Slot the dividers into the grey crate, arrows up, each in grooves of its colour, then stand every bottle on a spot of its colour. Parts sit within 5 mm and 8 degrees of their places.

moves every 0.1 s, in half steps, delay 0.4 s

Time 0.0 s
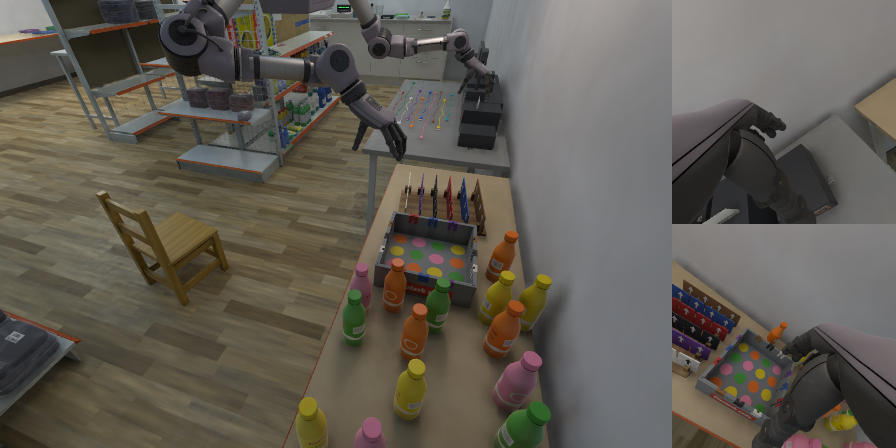C538 R525586441500600500595500468096t515488623i526605624m505606625r484606622l460602603e421526443 L648603613500600500405500532096t515512623i526395624m505394625r484394622l460398603e545556626

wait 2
Lr501511501l500502501
Lr504542494l505524507
Lr505563467l511553495
Lr503549447l512560467
Lr501521458l507537454
Lr500503480l501509467
Lr500501493l499498485
Lr500500495l500499494
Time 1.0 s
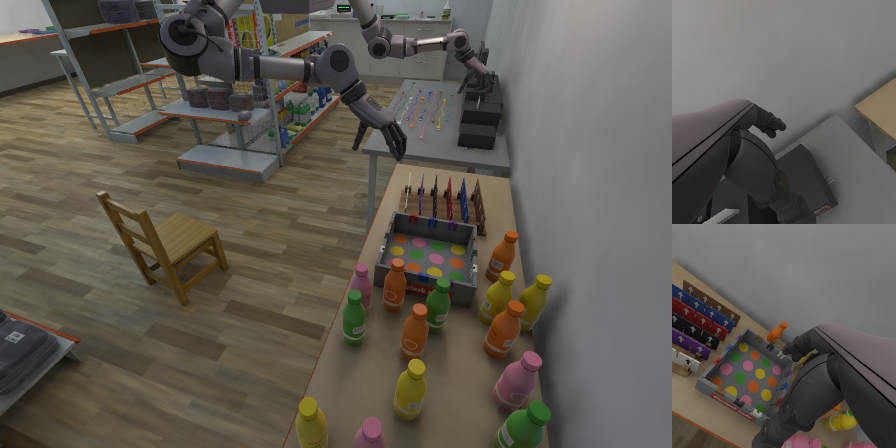C538 R525586441500600500595500468096t515488623i526605624m505606625r484606622l460602603e421526443 L648603613500600500405500532096t515512623i526395624m505394625r489451602l469441605e545556626

R495508512502498498500 L486500497500496500500t500497501i500503501m500504500l500500496
R486520533504496498500 L465500492500490500500t500493501i499507501m500507500
R477530551506496496500 L437506490500482500500t500490501i499510501m500510500
R476534564508496494500 L415510485500474500500t500489500i499510500m500510500
R474536568506496494500 L405520482500470500500t500490500i499509500m500511500
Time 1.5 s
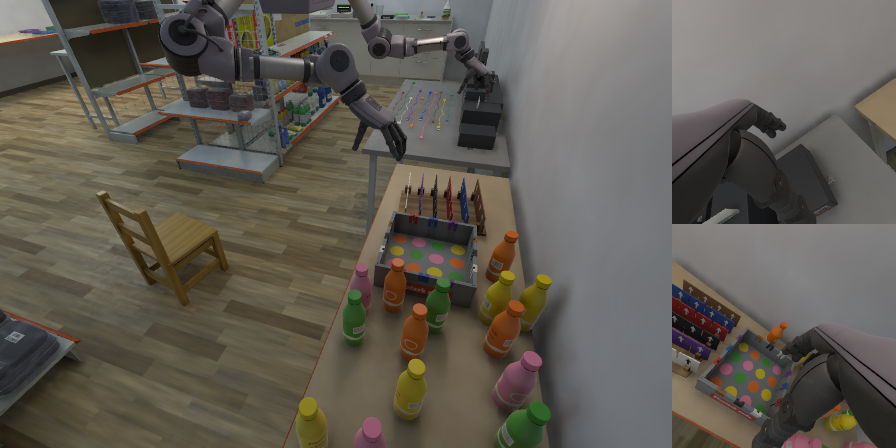C538 R525586441500600500595500468096t515488623i526605624m505606625r484606622l460602603e421526443 L648603613500600500405500532096t515512623i526395624m505394625r489460567l473462561e545556626

R474538574506498494500 L405534480500468500500t500490500i499510500m500511500
R476538574506498494500 L419548485500474500500t500489500i499510500m500511500
R478534567506500496500 L437564486500480500500t500489500i499510500m500511500
R483530559504500498500 L461566490500488502500t500489500i499510500m500511500
R487524551 L482556495500494502500t500490500i499510500m500511500
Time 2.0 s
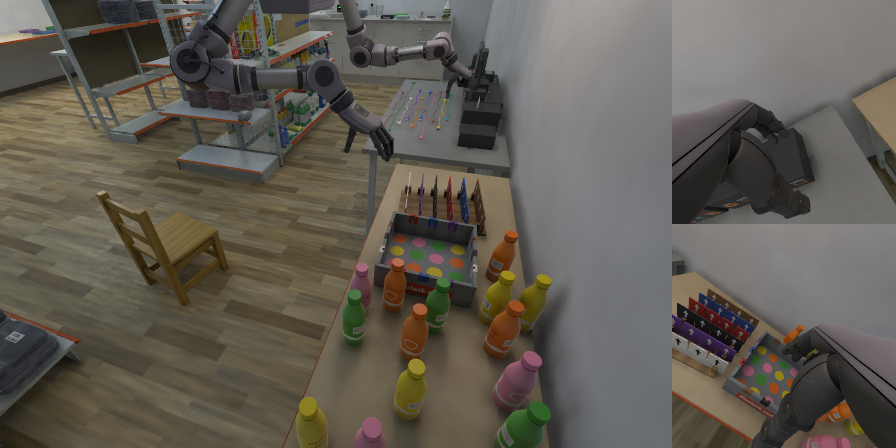C538 R520594456505600505596497472096t515488623i526605624m505606625r484606622l460602603e413541465 L628606609500600500401500511072t515497624i524410626m505410625r489460566l473462559e527565626

R492516537502500500500 L496536500t500490500i499511500m500511500
Lt500491500i499507500
L500502498t500491500i499506500m500505500
R502500498 Lt500497500i500505500m500504500
Li500502500m500501500
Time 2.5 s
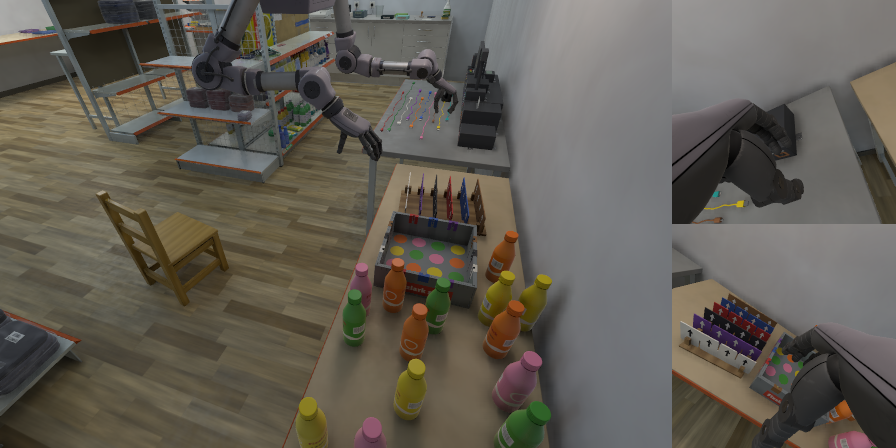C538 R515602473508599508596495472096t515488623i526605624m505606625r484606622l460602603e411551499 L616621607500600500400500498039t515481624i523426626m505427625r489460566l473462559e512569619

Lt500494499i500505499m500504499r500500499l500500499
R500500500 Lt500499500i500501500m500501500r500499500l500501500 B501500498
Lt500494499i500504499m500503499r500500499l500500499 B502499492
Lt500501500i500499500m500499500r500500501l500500501 B505497483
B508495474
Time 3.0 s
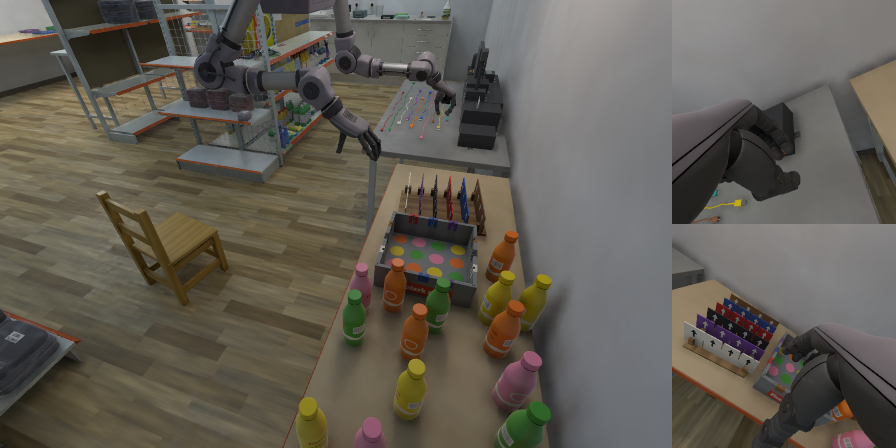C538 R515603473508599509596495472096t515488623i526605624m505606625r484606622l460602603e412552503 L616622607500600500400500498023t515473624i522435626m505435625r489460566l473462559e512569619

B510494466
Li500499500 B512492459
B515491451
B517490445
B518489438
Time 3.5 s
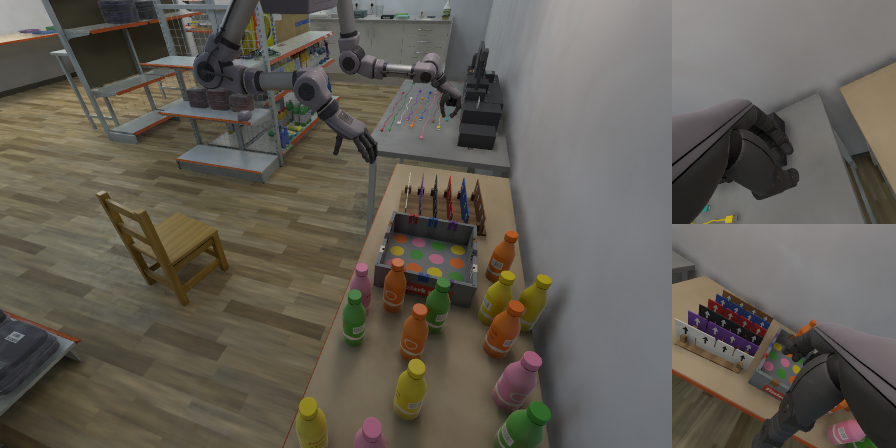C538 R512603469508599508594495466096t515488623i526605624m505606625r484606622l460602603e411552505 L620622596500600500400500503019t515470624i522436625m505436625r489460566l473462560e516569616

B520487432
B521486428
B522486424
B523485420
B524484418
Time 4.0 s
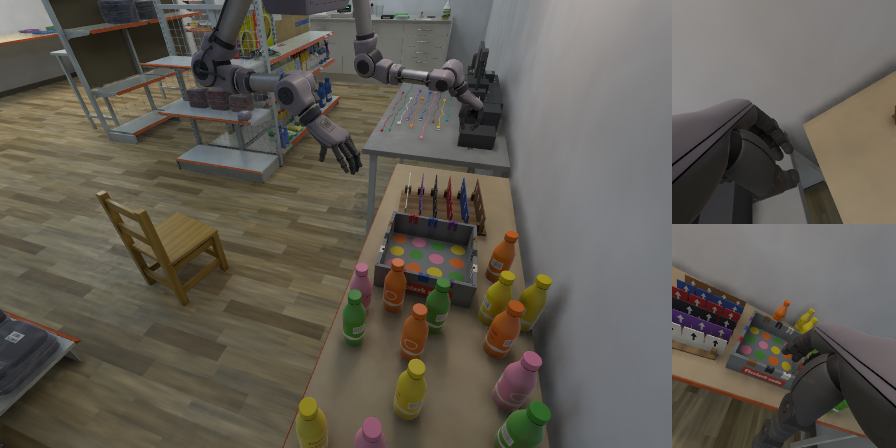C538 R499603456510599507585495448096t515488623i526605624m505606625r484606622l460602603e407552510 L631622559500600500403500523020t515470624i522436625m505436625r489460567l473462560e531569599

B525484416
B525484416
B524484417
B524484417
B523484418
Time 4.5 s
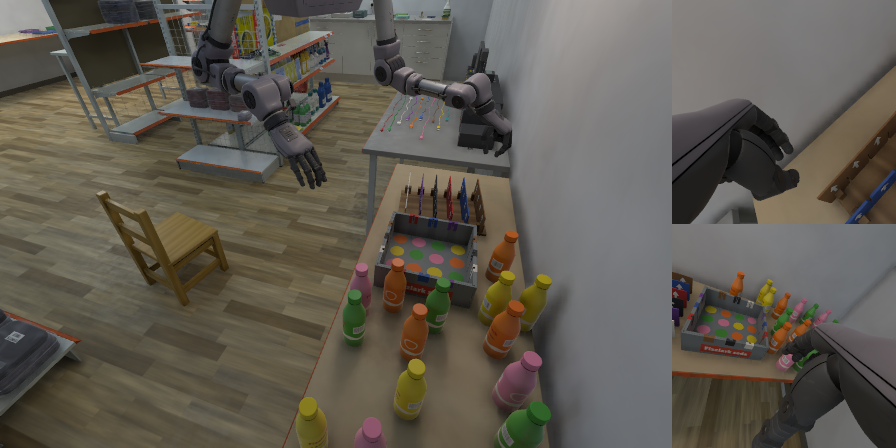C538 R476603440511599504567495426096t515488623i526605624m505606625r484606622l460602603e404551519 L632622501500600500414500550020t515470624i522436625m505436625r489460567l473462560e548569570

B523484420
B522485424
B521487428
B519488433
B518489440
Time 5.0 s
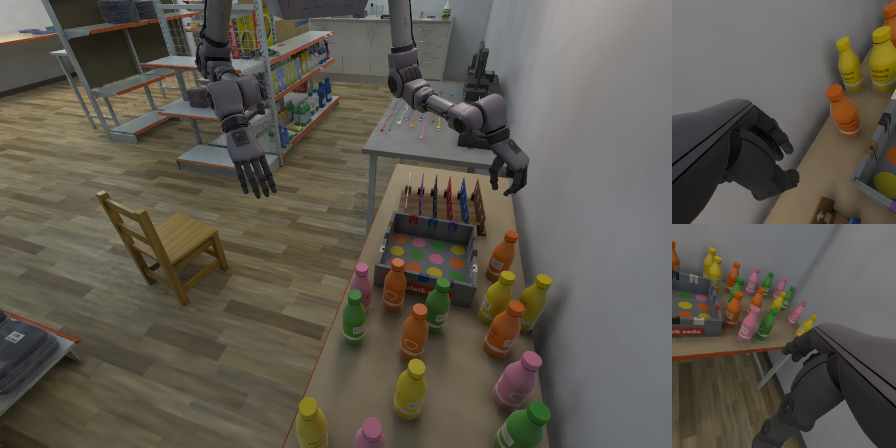C538 R448603433512599500541495409096t515488623i526605624m505606625r484606622l460602603e403551529 L615622443500600500433500574020t515470624i522436625m505436625r489460567l473462560e556569534

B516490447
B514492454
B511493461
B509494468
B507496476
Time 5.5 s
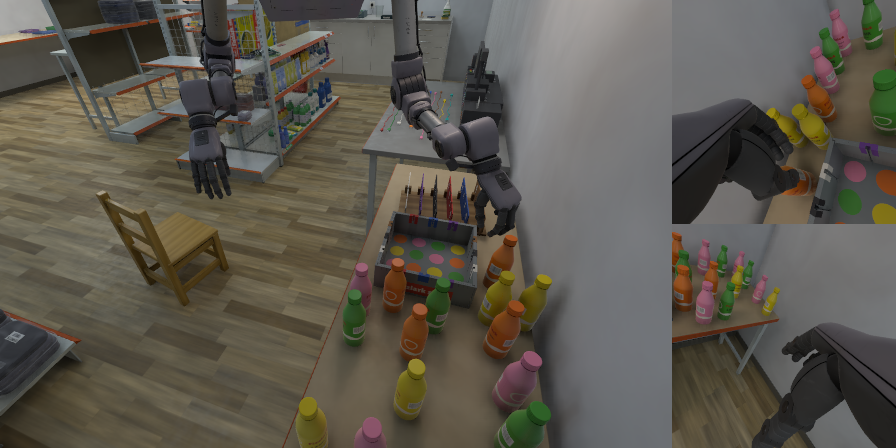C538 R426603433512599497520495402096t515488623i526605624m505606625r484606622l460602603e405551538 L591622405500600501451500587020t515470624i522436625m505436625r489460567l473462560e554569503

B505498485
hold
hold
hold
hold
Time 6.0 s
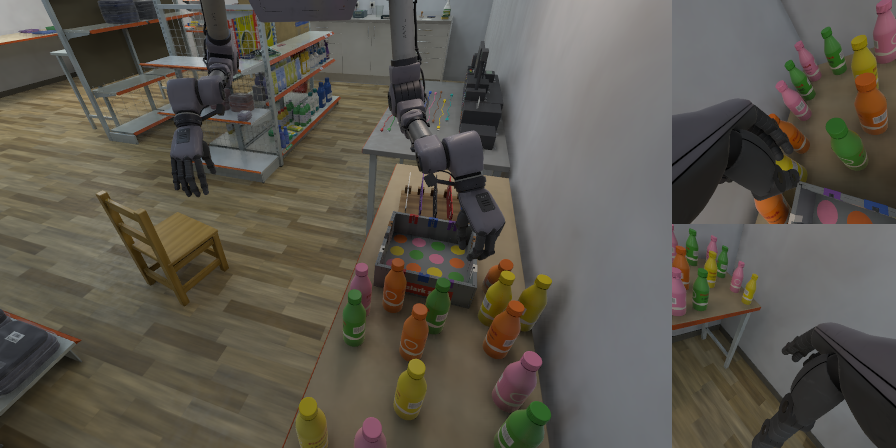C538 R413603435511599496505495400096t515488623i526605624m505606625r484606622l460602603e407552542 L572622384500600500464500593020t515470624i522436625m505436625r489460567l473462560e549569487

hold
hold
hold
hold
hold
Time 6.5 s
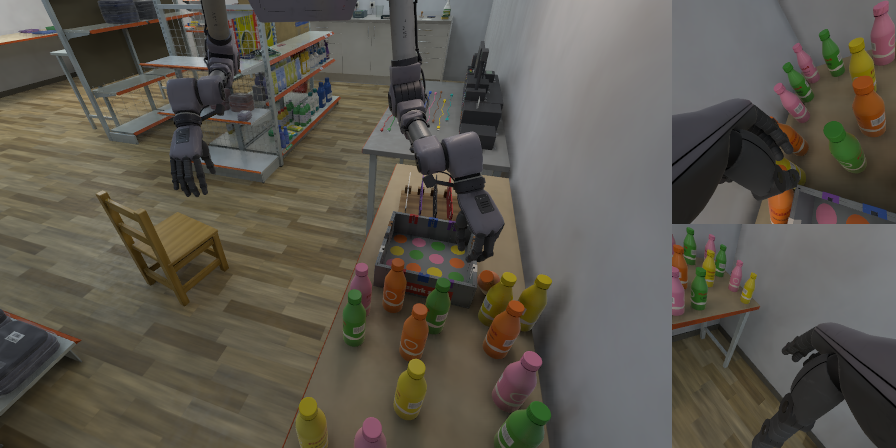C538 R413603435511599496505495400096t515488623i526605624m505606625r484606622l460602603e407552542 L572622383500600500465500594020t515470624i522436625m505436625r489460567l473462560e549569486

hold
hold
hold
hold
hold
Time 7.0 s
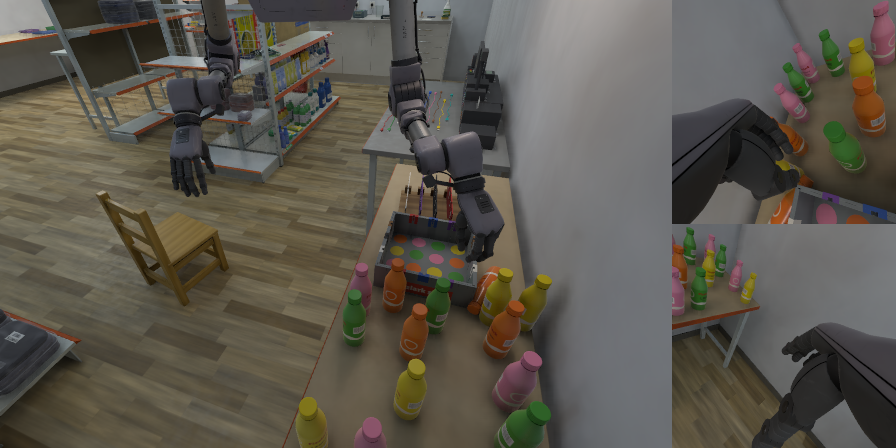C538 R413603435511599496505495400096t515488623i526605624m505606625r484606622l460602603e407552542 L572622383500600500465500594020t515470624i522436625m505436625r489460567l473462560e549569486

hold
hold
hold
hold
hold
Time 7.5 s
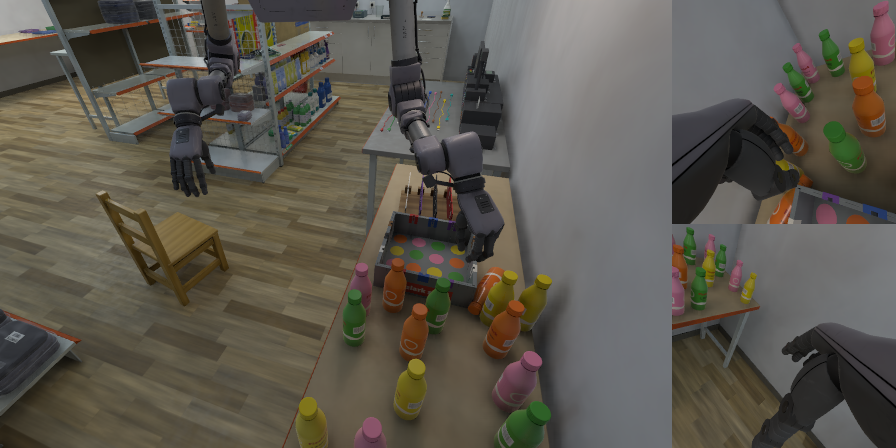C538 R413603435511599496505495400096t515488623i526605624m505606625r484606622l460602603e407552542 L572622383500600500465500594020t515470624i522436625m505436625r489460567l473462560e549569486

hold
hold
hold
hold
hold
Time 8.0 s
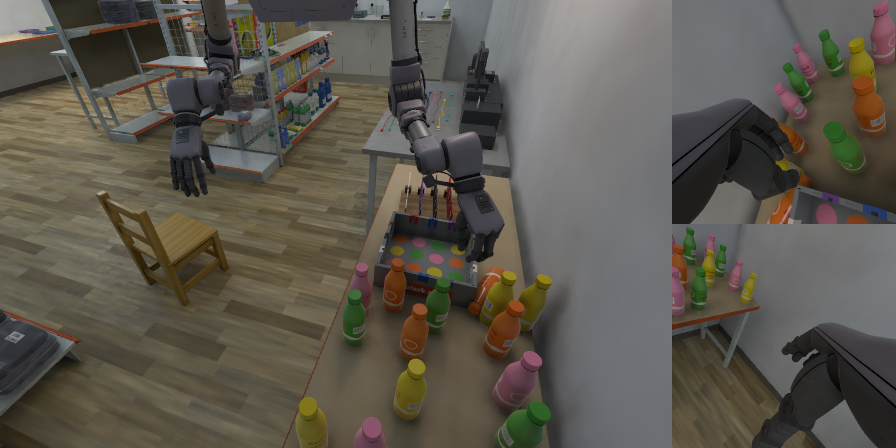C538 R413603435511599496505495400096t515488623i526605624m505606625r484606622l460602603e407552542 L572622383500600500465500594020t515470624i522436625m505436625r489460567l473462560e549569486

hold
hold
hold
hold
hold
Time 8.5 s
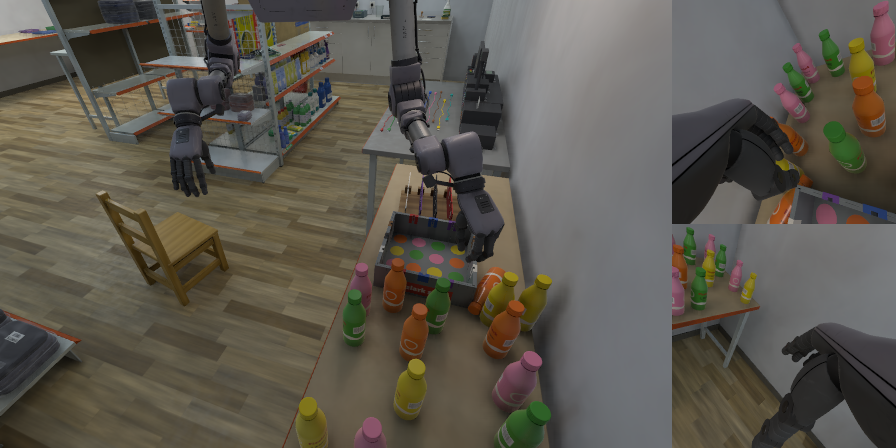C538 R413603435511599496505495400096t515488623i526605624m505606625r484606622l460602603e407552542 L572622383500600500465500594020t515470624i522436625m505436625r489460567l473462560e549569486

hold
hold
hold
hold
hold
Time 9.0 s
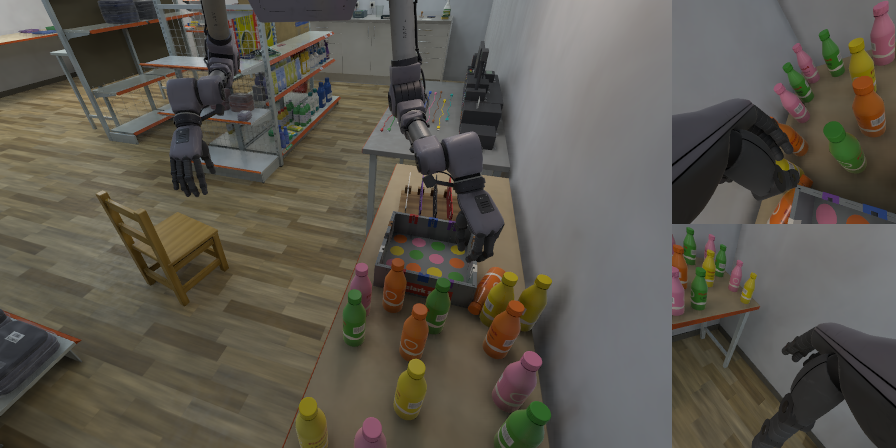C538 R413603435511599496505495400096t515488623i526605624m505606625r484606622l460602603e407552542 L572622383500600500465500594020t515470624i522436625m505436625r489460567l473462560e549569486

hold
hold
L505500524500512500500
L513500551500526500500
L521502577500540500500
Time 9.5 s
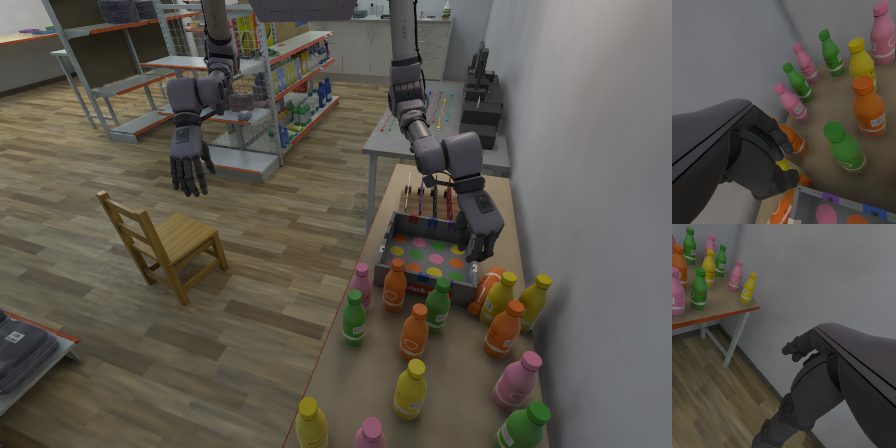C538 R413603435511599496505495400096t515488623i526605624m505606625r484606622l460602603e407552542 L572622383500600500465500594020t515470624i522436625m505436625r489460567l473462560e549569486

L523502589500550500500
L524500595500554500500
L524498599500558502500
L524498597500558502500
L526500597500558502500
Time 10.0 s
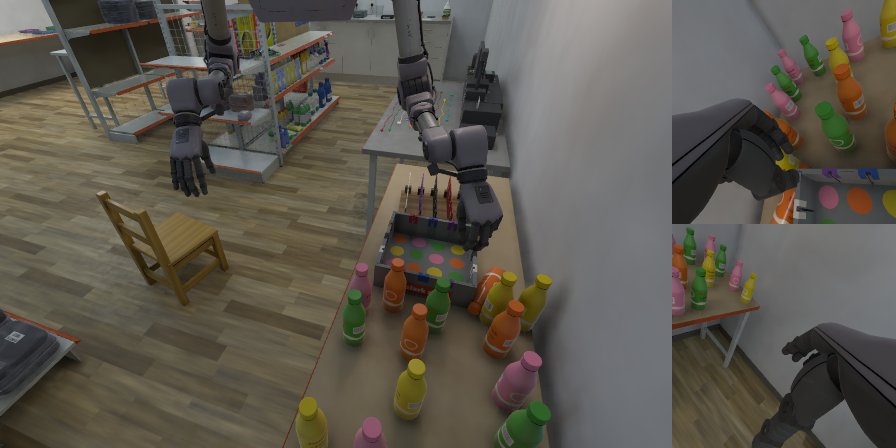C538 R413603435511599496505495400096t515488623i526605624m505606625r484606622l460602603e407552542 L575622395501600500485500599020t515470624i522436625m505436625r489460567l473462560e557568496

L524500595500556502500
L526500597500556502500
L526500597502556502500
L526502597502556502500
L524504595500556502500
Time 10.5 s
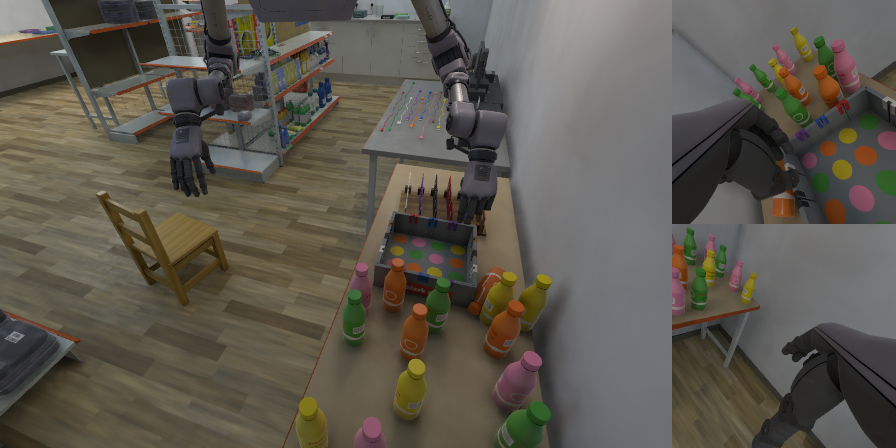C538 R413603435511599496505495400096t515488623i526605624m505606625r484606622l460602603e407552542 L581622421501600500537500593020t515470624i522436625m505436625r489460567l473462560e586550518

L526506597500558500500
L528508597502558500500
L526510595502556502500
L526516597502556502500
L526520599502558500500
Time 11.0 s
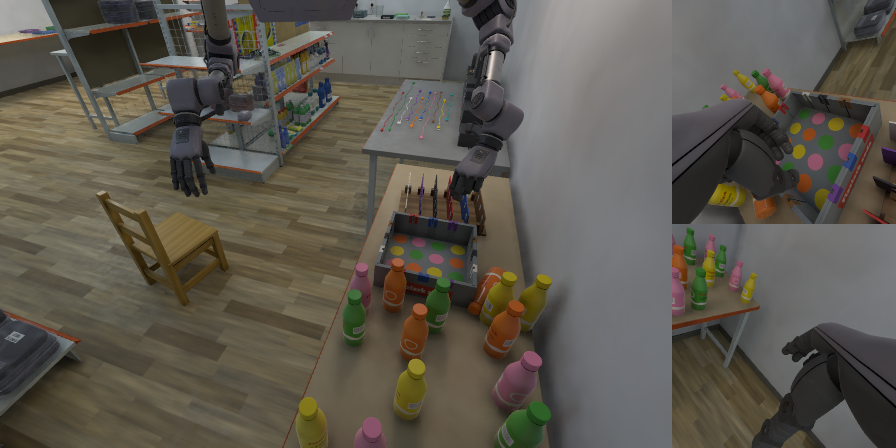C538 R413603435511599496505495400096t515488623i526605624m505606625r484606622l460602603e407552542 L588623446500600499578500563020t515470624i522436625m505436625r489460567l473462560e610521519

L526528599502558500500
L526538597502556500500
L526560593500554500500
L523576583500548500500
L513576555502532500500
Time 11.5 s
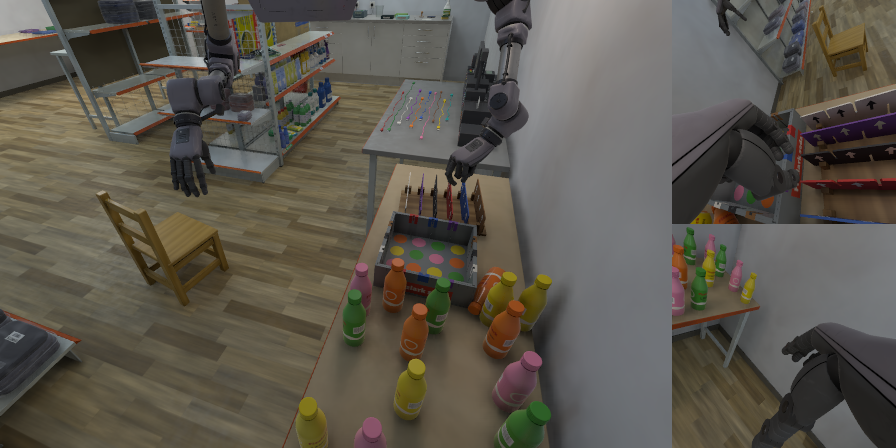C538 R413603435511599496505495400096t515488623i526605624m505606625r484606622l460602603e407552542 L594627471500600499599500516020t515470624i522436625m505436625r489460567l473462560e616510514

L508564526502516498500
L502538508502506498500
L500514502
hold
hold
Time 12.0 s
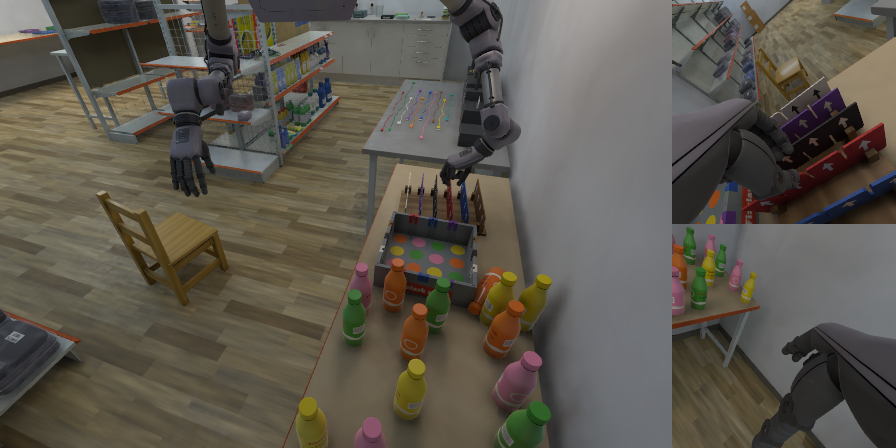C538 R413603435511599496505495400096t515488623i526605624m505606625r484606622l460602603e407552542 L599643491499600499597501477020t515471624i522436625m505436625r489460567l473462560e604528525

L502518502
L504538502t500499500i500502500m500501500
L500546502t500496500i500505500m500504500
L500540500
L500524500t500496500i500505500m500504500
